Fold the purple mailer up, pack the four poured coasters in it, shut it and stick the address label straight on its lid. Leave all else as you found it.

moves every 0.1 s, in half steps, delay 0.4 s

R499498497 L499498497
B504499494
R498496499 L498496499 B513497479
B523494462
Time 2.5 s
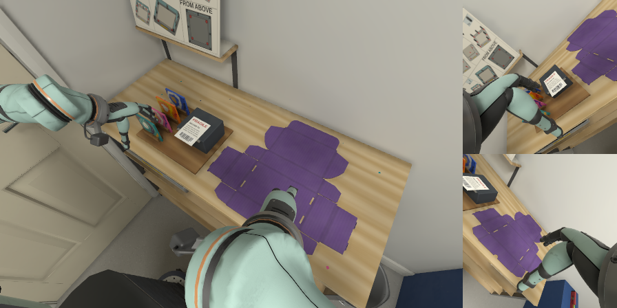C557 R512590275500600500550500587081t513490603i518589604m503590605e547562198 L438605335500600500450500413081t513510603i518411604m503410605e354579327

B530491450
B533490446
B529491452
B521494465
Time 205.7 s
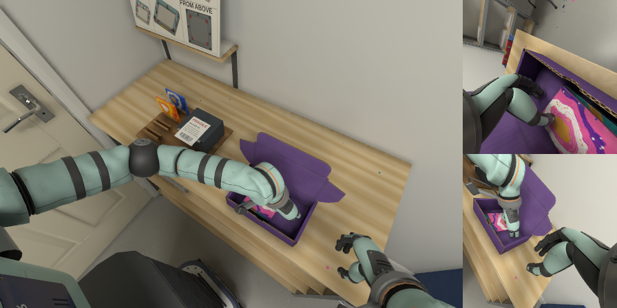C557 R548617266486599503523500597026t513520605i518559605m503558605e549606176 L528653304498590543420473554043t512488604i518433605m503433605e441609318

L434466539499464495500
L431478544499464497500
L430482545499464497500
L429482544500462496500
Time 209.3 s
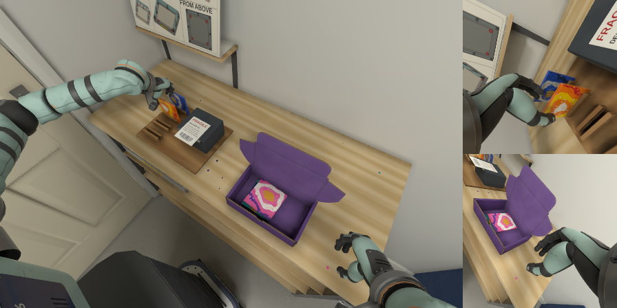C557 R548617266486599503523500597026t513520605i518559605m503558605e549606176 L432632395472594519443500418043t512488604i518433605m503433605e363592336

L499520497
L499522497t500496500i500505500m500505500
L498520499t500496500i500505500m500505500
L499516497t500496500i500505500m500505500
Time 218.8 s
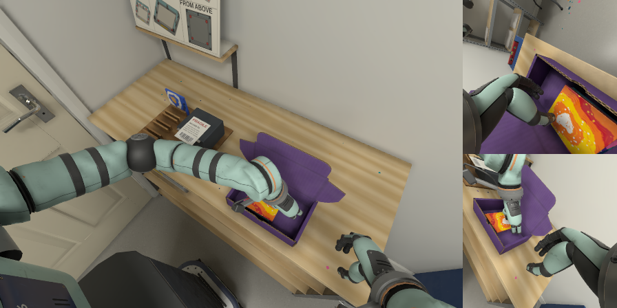C557 R548617266486599503523500597026t513520605i518559605m503558605e549606176 L527644303500592540417478551043t513488604i518433605m503433605e439606322

L427484548499462497500
L428482546499462497500
L428482546499462497500
L427482548499462497500
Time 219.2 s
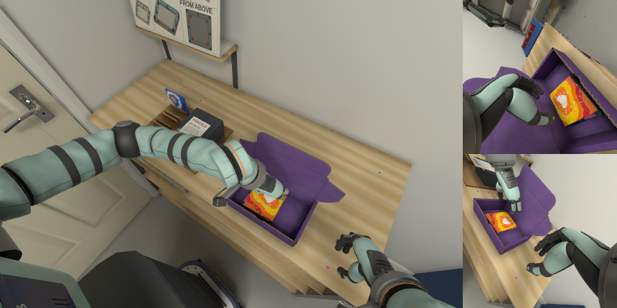C557 R548617266486599503523500597026t513520605i518559605m503558605e549606176 L515633310496593537405486527043t513488604i518433605m503433605e429605330

L426484550502462497500
L425484554502464497500e438492515
L425486563499464497500
L426488573501464498500
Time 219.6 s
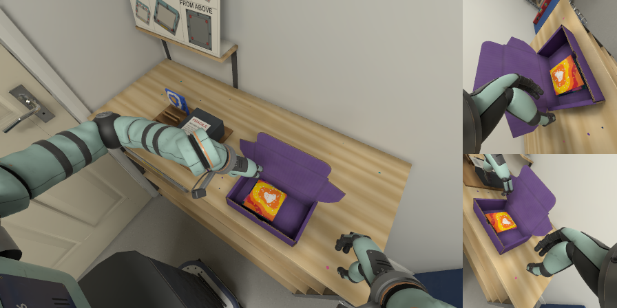C557 R548617266486599503523500597026t513520605i518559605m503558605e549606176 L499629320489593535401489498043t513488604i518433605m503433605e416603336

L430490582501468498500
L435494585501472498500
L440496590503474499500
L443496592503476499500
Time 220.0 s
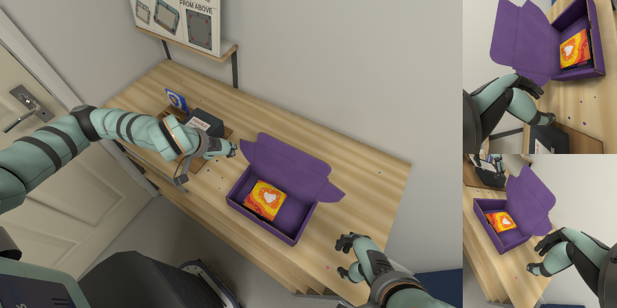C557 R548617266486599503523500597026t513520605i518559605m503558605e549606176 L482626332484594531405493471043t513488604i518433605m503433605e401601340

L444496590504476498500
L444496590504476498500
L443496592503478499500
L443496592503478499500e473496494
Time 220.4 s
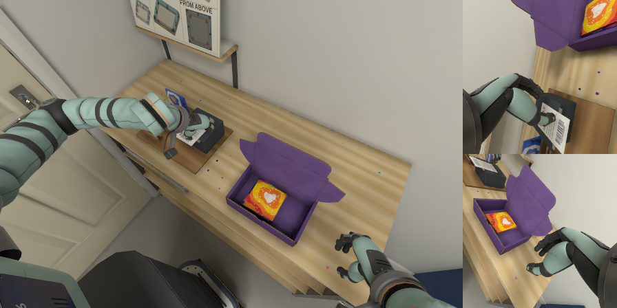C557 R548617266486599503523500597026t513520605i518559605m503558605e549606176 L468625351479594527413495450043t513488604i518433605m503433605e385596342

L444496590504476498500e480498495
L445496588504476498500
L446496591503478499500
L450502587503480499500
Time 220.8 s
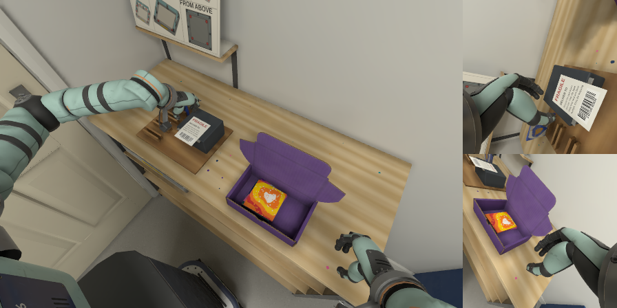C557 R548617266486599503523500597026t513520605i518559605m503558605e549606176 L455625372475594524424497435043t513488604i518433605m503433605e375593341

L469526570504484498500
L487546550503490499500
L497534526
L501510505
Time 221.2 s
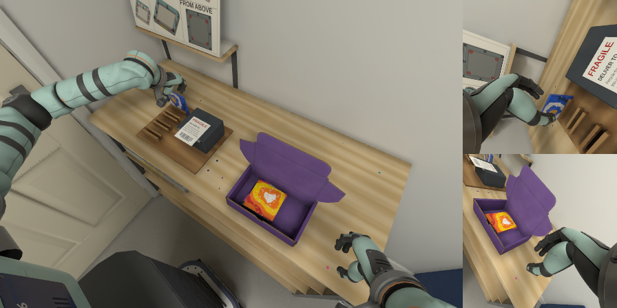C557 R548617266486599503523500597026t513520605i518559605m503558605e550606176 L443625393473594521436498423043t513488604i518433605m503433605e371591340

hold
hold
hold
hold
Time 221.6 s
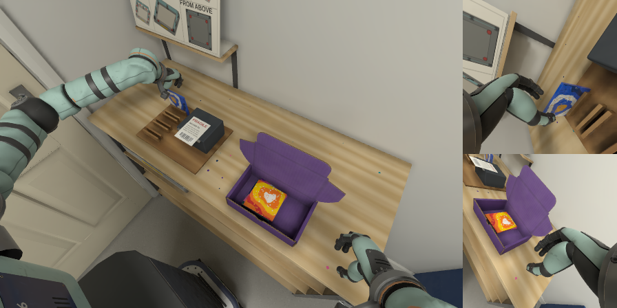C557 R548617266486599503523500597026t513520605i518559605m503558605e550606176 L438632405472594519443499418043t513488604i518433605m503433605e374594340

L502498497
L504498498
hold
hold
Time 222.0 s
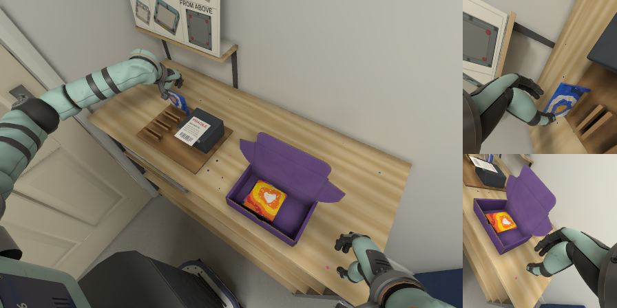C557 R548617266486599503523500597026t513520605i518559605m503558605e550606176 L439632405472594520443500418043t513488604i518433605m503433605e374594340

L499508497t500498500i500502500m500503500
L499520497t500495500i500505500m500505500
L499522497m500505500
L499520497t500496500i500505500m500505500
